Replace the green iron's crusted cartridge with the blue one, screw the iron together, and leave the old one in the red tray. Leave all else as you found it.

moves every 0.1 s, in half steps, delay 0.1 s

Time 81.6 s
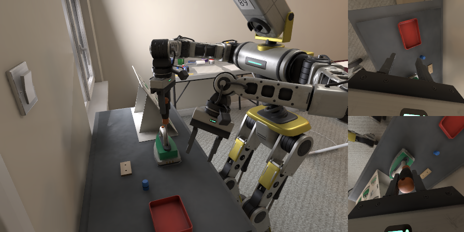C526 R487585439500600500482500402033e504542509 L512598386463591482409468525054e597552364

R499502502500390500500
R497502501500390500500
R497502501500390500500
R497502501500392500500
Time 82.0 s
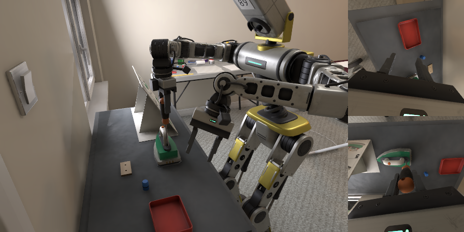C526 R487585440500600500561500421033e504542509 L512598386463591482409468525054e597552364

R497502501500398500500
R497502501500436500500
R498502499500478500500
hold
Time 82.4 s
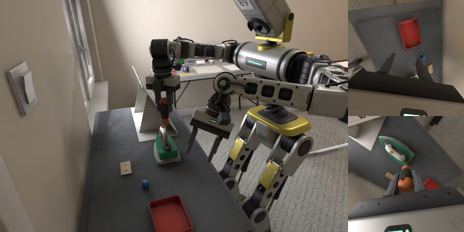C526 R487585440500600500591500459033e503543509 L512598386463591482409468525054e597552364

hold
R500494500
R500488500500508500500
R500488500500546500500
R502494501500586500500
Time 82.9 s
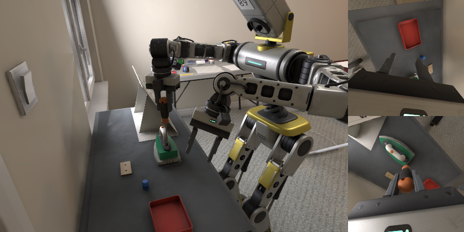C526 R487584440500600500588500453033e504542508 L512598386463591482409468525054e597552364

R502500501500604500500
R501500498500606500500
R501498498500606500500
R503498499500608500500
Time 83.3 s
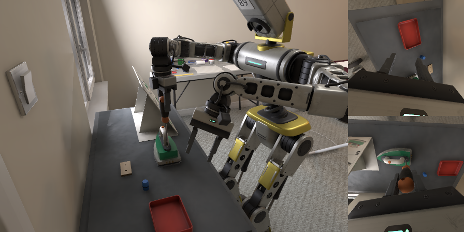C526 R487583440500600500530500405033e504541508 L512598386463591482409468525054e597552364

R501500498500608500500
R499500497500606500500
R501500498500606500500
R501500498500608500500e503488499
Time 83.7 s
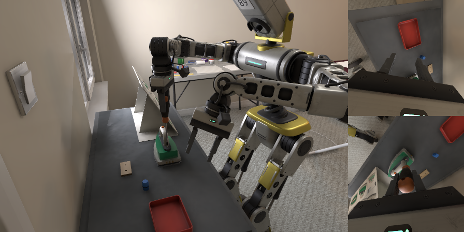C526 R487583439500600500451500413033e504541508 L512598386463591482409468525054e597552364

R498498499500608500500
R498498499502606501500
R498500499502606501500
R499500497500608500500
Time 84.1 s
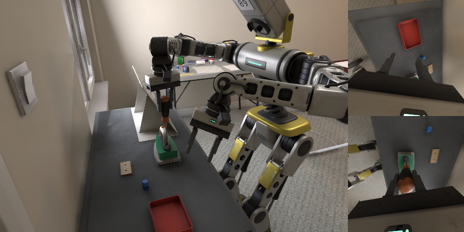C526 R487583439500600500403500476033e505539508 L512598386463591482409468525054e597552364

R498500499500608500500
R500500500500606500500
R500500500500606500500
R497498501500608500500
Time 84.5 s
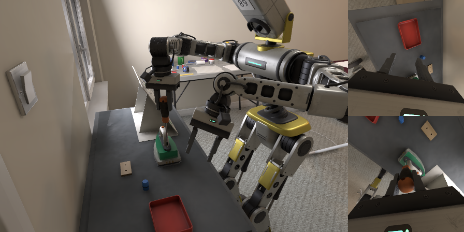C526 R487583439500600500416500554033e505538508 L512598386463591482409468525054e597552364

R497498501500608500500
R499500502502606501500
R499500502502606501500
R499500502500608500500
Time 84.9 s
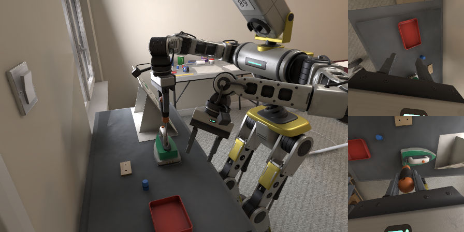C526 R486583439500600500481500598033e505537508 L512598386463591482409468525054e597552364

R499500502500608500500
R499500502500600500500
R500506500500562500500
R500512500500516500500
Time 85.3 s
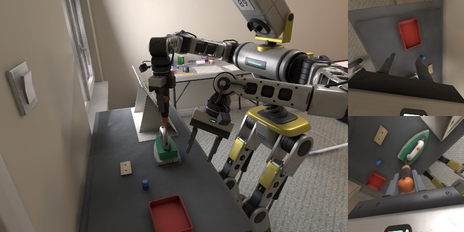C526 R486583439500600500548500587033e505536509 L512598386463591482409468525054e597552364

R500510500500466500500
R499504497500428500500
R501502498500406500500
R501502498500396500500
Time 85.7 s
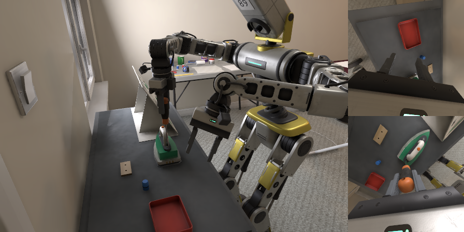C526 R486585439500600500523500597033e505537508 L512598386463591482409468525054e597552364

R501502498498392499500
R501502498498392499500
R501502498500392500500
R503502499500392500500
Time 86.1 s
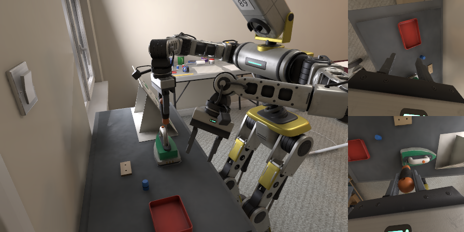C526 R487585439500600500445500583033e505539508 L512598386463591482409468525054e597552364

R502502501498392499500
R502502501498392499500
R502502501500392500500
R502502501500390500500
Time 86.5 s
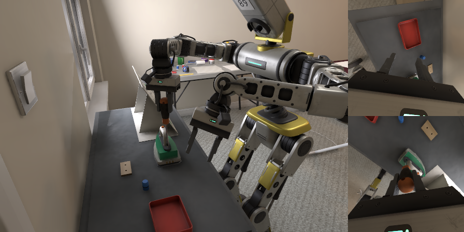C526 R487585439500600500401500517033e504540508 L512598386463591482409468525054e597552364

R499502502500390500500
R499502502500392500500
R499502502500392500500
R499502502500392500500
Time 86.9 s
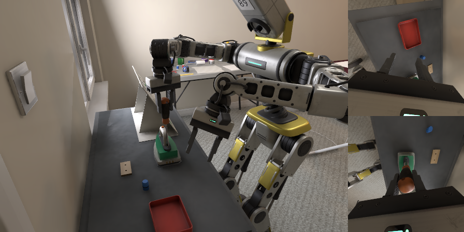C526 R487585439500600500421500439033e504541508 L512598386463591482409468525054e597552364

R499502502500392500500
R499502502500390500500
R499502502500390500500
R499502502500392500500
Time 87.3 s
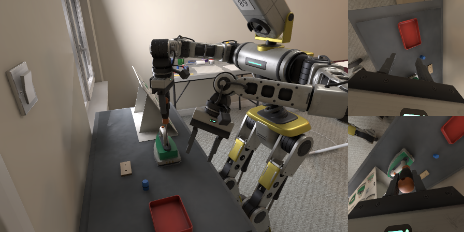C526 R487585439500600500492500400033e504542509 L512598386463591482409468525054e597552364

R497502501500392500500
R497502501500392500500
R497502501500392500500
R497502501500398500500
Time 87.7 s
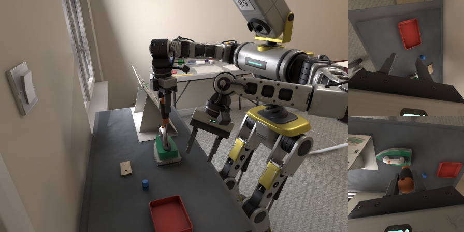C526 R487585440500600500567500426033e504543509 L512598386463591482409468525054e597552364

R497502501500436500500
hold
R500502500
R500502500500500500500
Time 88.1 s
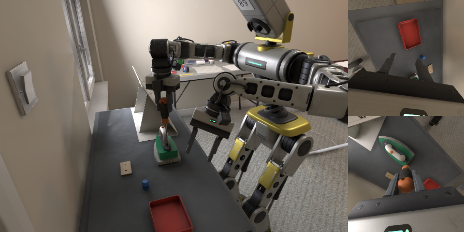C526 R487585440500600500590500457033e504543509 L512598386463591482409468525054e597552364

hold
hold
R500494500
R500488500500508500500
R500488500500546500500
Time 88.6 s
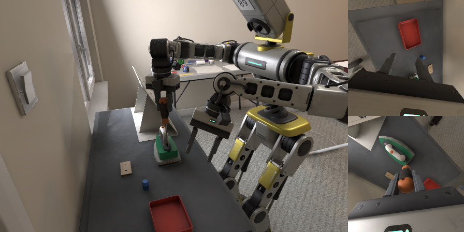C526 R487584440500600500590500456033e504542508 L512598386463591482409468525054e597552364

R503494499500586500500
R503498499502604501500
R503500499502606501500
R501500498500608500500
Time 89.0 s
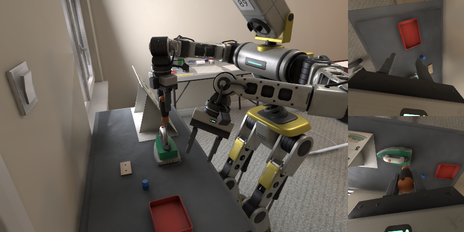C526 R487583440500600500538500408033e504541508 L512598386463591482409468525054e597552364

R501500498499608502500
R500500500500606500500
R501498498500606500500e502488501
R499498497500608500500
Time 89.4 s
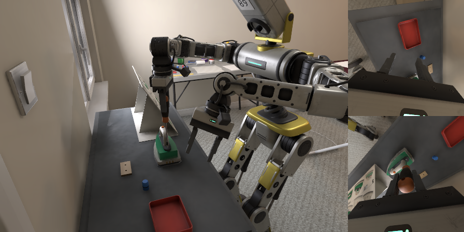C526 R487583439500600500459500409033e504540508 L512598386463591482409468525054e597552364

R501500498500608500500
R500500500500606500500
R498498499500606500500
R499500497500608500500
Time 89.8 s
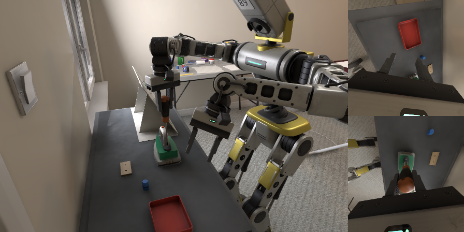C526 R487583439500600500406500467033e504539508 L512598386463591482409468525054e597552364

R499500497500608500500
R498500499502608501500
R497498501502606501500
R499500502500606500500
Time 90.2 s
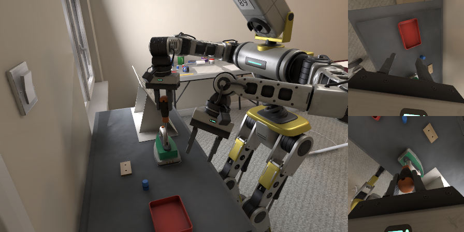C526 R487583439500600500411500546033e505538508 L512598386463591482409468525054e597552364

R499500502500608500500
R497500501500608500500
R498498499500606500500
R500498500500606500500
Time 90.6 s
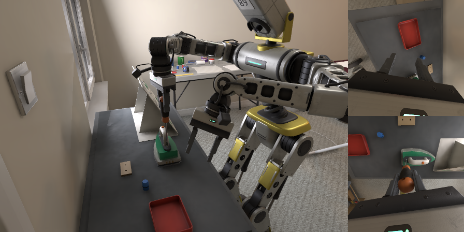C526 R486583439500600500473500596033e505537508 L512598386463591482409468525054e597552364

R499500502500608500500
R499500502502608501500
R499500502501600498500
R502506501500562500500
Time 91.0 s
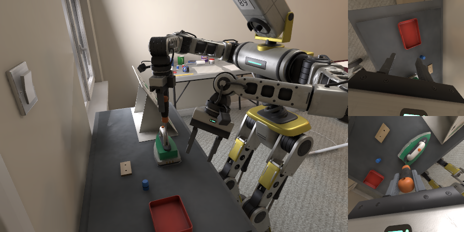C526 R486583439500600500550500587033e505536508 L512598386463591482409468525054e597552364

R499512502500516500500
R500510500500466500500
R499504497500428500500
R501502498500406500500
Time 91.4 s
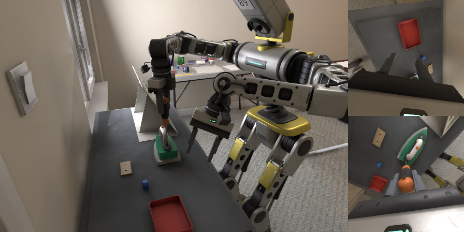C526 R486585439500600500533500594033e505537508 L512598386463591482409468525054e597552364

R501502498500396500500
R501502498498392499500
R501502498498392499500
R501502498500392500500
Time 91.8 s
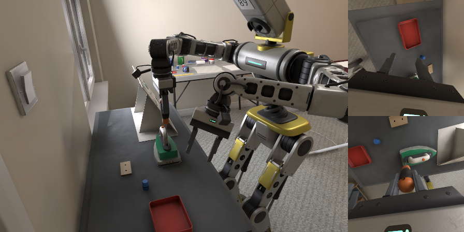C526 R486585439500600500455500589033e505538508 L512598386463591482409468525054e597552364

R503502499500390500500
R502502501498390499500
R502502501498392499500
R502502501500392500500
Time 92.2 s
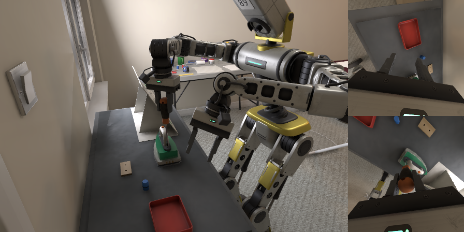C526 R487585439500600500404500528033e504539508 L512598386463591482409468525054e597552364

R502502501500390500500
R502502501500390500500
R499502502500392500500
R499502502500392500500
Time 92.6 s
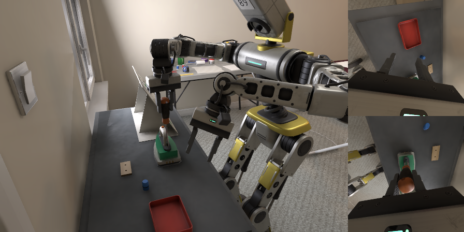C526 R487585439500600500415500448033e504540508 L512598386463591482409468525054e597552364

R499502502500392500500
R499502502500390500500
R499502502500390500500
R499502502500392500500
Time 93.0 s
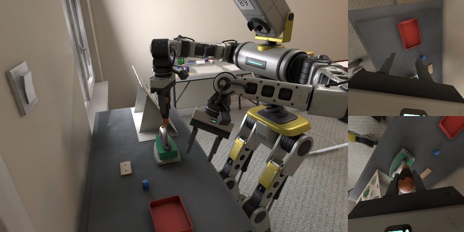C526 R487585439500600500481500402033e504541509 L512598386463591482409468525054e597552364

R497502501500392500500
R497502501500392500500
R497502501500392500500
R497502501500390500500
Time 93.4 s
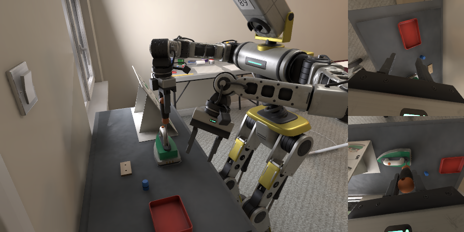C526 R487585440500600500550500414033e504542509 L512598386463591482409468525054e597552364

R497502501500398500500
R497502501500438500500
R498502499500478500500
hold
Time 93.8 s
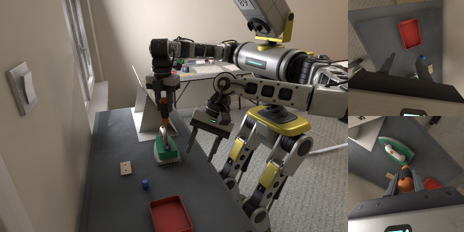C526 R487585440500600500590500457033e503543509 L512598386463591482409468525054e597552364

R500502500
R500500500
R500494500
R500488500500508500500
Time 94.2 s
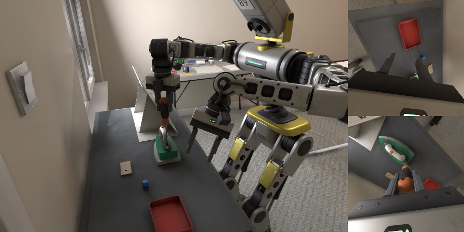C526 R487584440500600500590500457033e504542509 L512598386463591482409468525054e597552364

R500488500500546500500
R502496501500586500500
R503500499500604500500
R501498498500606500500
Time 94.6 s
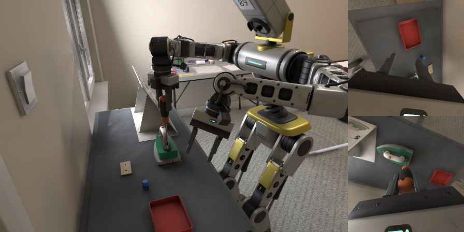C526 R487583440500600500563500423033e504542509 L512598386463591482409468525054e597552364

R501498498500606500500
R501500498500608500500
R501500498500608500500
R501500498500606500500e503488499
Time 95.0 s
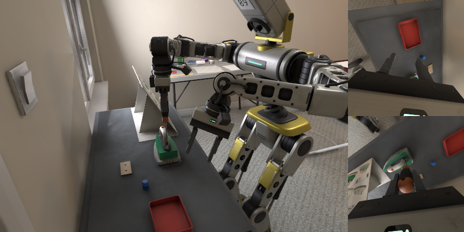C526 R487583439500600500477500403033e504541508 L512598386463591482409468525054e597552364

R501498498500606500500
R500498500500608500500
R498500499500608500500
R498500499502606501500
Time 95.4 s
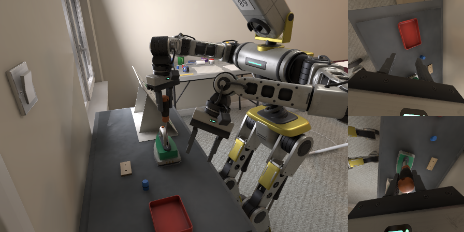C526 R487583439500600500414500450033e504539509 L512598386463591482409468525054e597552364

R499500497500606500500
R499500497500608500500
R498500499500608500500
R500498500500608500500
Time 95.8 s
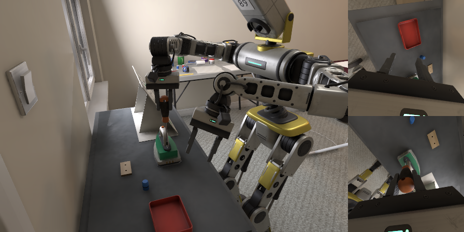C526 R487583439500600500404500528033e505538508 L512598386463591482409468525054e597552364

R499498502500606500500
R497500501500606500500
R497500501500608500500
R499500502501608498500
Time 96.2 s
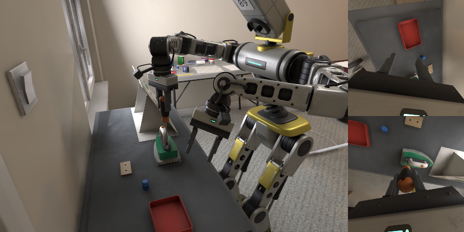C526 R486583439500600500455500589033e505537508 L512598386463591482409468525054e597552364

R499500502501606498500
R499498502502606501500
R500498500502608501500
R500500500500600500500
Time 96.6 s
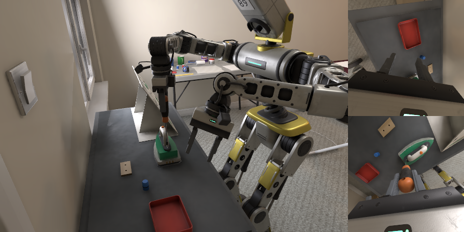C526 R486583439500600500534500594033e505535508 L512598386463591482409468525054e597552364

R499508502500562500500
R499512502500516500500
R500510500500466500500
R499504497500430500500
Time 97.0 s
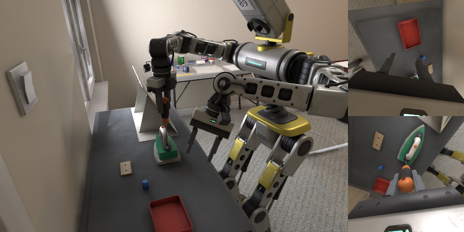C526 R486585439500600500554500584033e505536509 L512598386463591482409468525054e597552364

R501502498500408500500
R501502498500396500500
R501502498498390499500
R501502498498390499500
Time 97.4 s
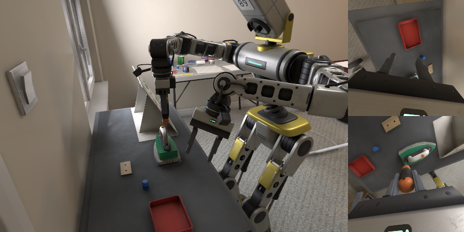C526 R486585439500600500475500597033e505537508 L512598386463591482409468525054e597552364

R503502499498392499500
R503502499500392500500
R503502499500390500500
R502502501498390499500
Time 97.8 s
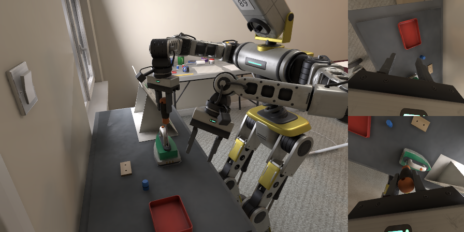C526 R487585439500600500412499547033e505539508 L512598386463591482409468525054e597552364

R502502501498392499500
R500502500500392500500
R500502500500390500500
R499502502500390500500
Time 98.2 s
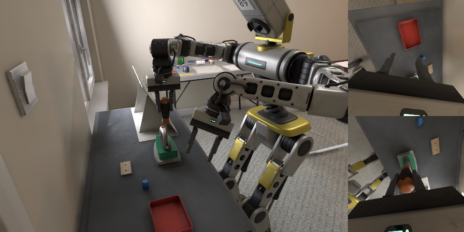C526 R487585439500600500406500467033e504540508 L512598386463591482409468525054e597552364

R501502503500392500500
R499502502500392500500
R499502502500390500500
R499502502500390500500
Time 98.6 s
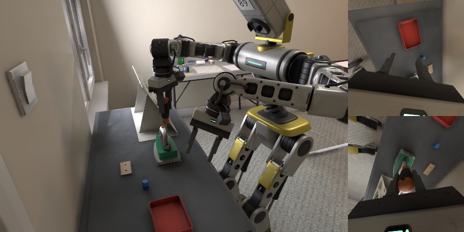C526 R487585439500600500461500408033e504541509 L512598386463591482409468525054e597552364

R499502502500392500500
R497502501500392500500
R497502501500390500500
R497502501500390500500
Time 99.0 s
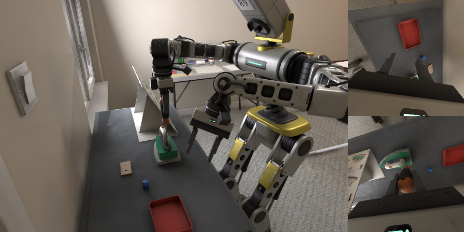C526 R487584440500600500542500409033e504542509 L512598386463591482409468525054e597552364

R497502501500392500500
R497502501500400500500
R498502499500436500500
hold
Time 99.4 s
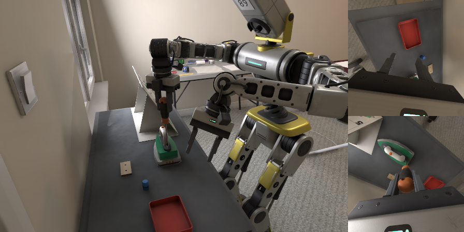C526 R487584440500600500590500456033e504543508 L512598386463591482409468525054e597552364

R500502500
hold
R500500500
R500494500
R500488500500508500500
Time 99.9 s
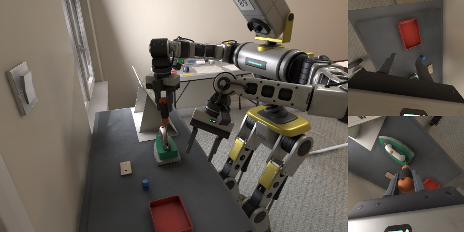C526 R487584440500600500590500457033e504542508 L512598386463591482409468525054e597552364

R500488500499544502500
R502494501499586502500
R502500501500604500500
R501500498501606498500
